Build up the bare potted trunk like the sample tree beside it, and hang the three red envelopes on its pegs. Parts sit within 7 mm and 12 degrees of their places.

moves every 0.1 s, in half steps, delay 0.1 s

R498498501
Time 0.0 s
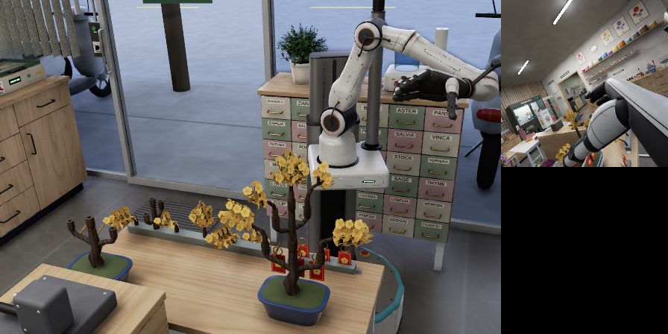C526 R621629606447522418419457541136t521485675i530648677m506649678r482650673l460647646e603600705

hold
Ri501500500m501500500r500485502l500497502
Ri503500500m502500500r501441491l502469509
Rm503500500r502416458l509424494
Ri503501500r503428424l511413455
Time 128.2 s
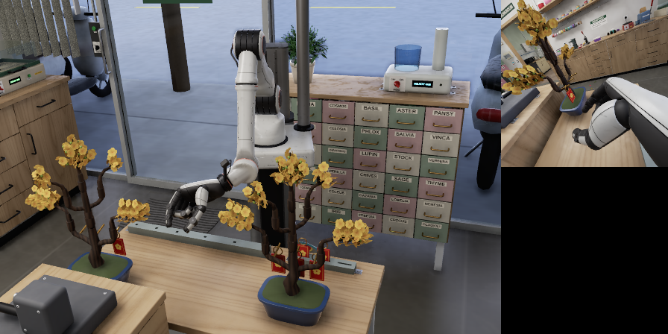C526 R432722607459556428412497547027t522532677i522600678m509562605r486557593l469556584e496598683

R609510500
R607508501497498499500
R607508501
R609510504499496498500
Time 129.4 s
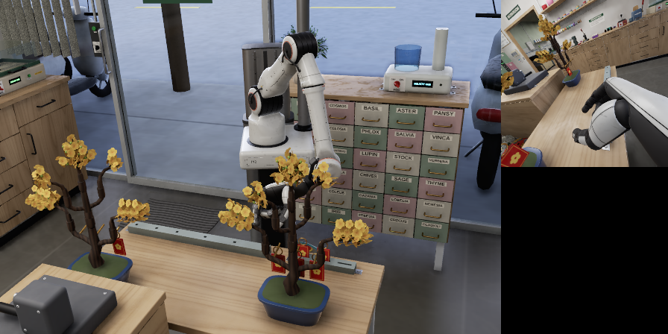C526 R503727610463554425410500544027t522532677i522600678m509562605r486557593l469556584e537603683

R605516512499494498500
R604522510498494497500
R605526509
R605532509499494498500
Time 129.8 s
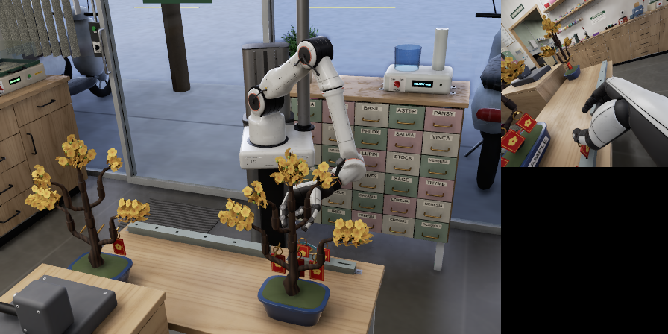C526 R526732612465554423409501542027t522532677i522600678m509562605r486557593l469556584e550608686

R600538505
R588548494498496501500
R571556481498496504500
R535548473
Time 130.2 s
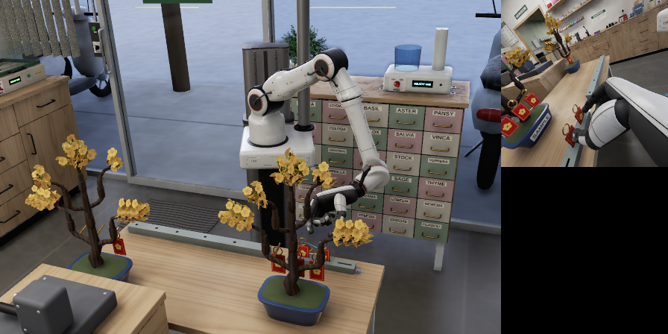C526 R545739612466552422408501540027t522532677i522600678m509562605r486557593l469556584e563620687

R502530470
R493514481
hold
hold
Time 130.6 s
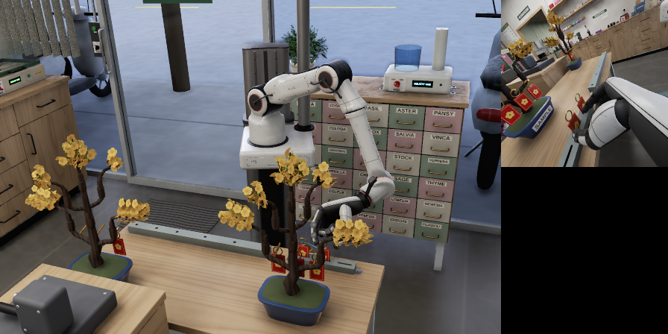C526 R549746606466552421408500539027t522532677i522600678m509562605r486557593l469556584e566629683

R499498503
hold
hold
R497498502
R496500500
